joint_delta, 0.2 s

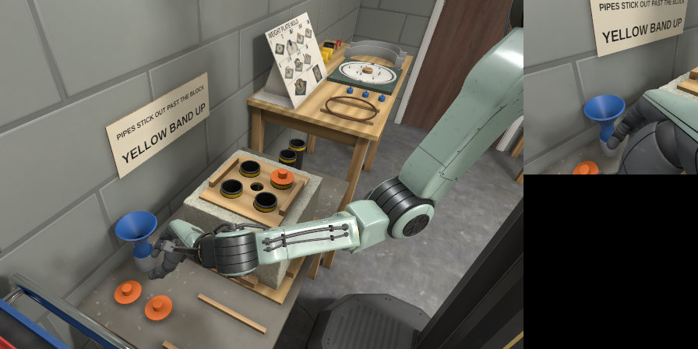R joints -47 18 77 -46 -70 120, 625 373 185, 51 39 -77, 61 -79 0, 21, tips 20 28 149, 20 85 150, 8 52 89, -13 48 79. Torso joints 649. Base. Camera 242 674 800, 33 -71 -62, -89 -46 6

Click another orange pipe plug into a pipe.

R500500502500499499500t500500500i500500500m500500500r500500500 T475 B500500500
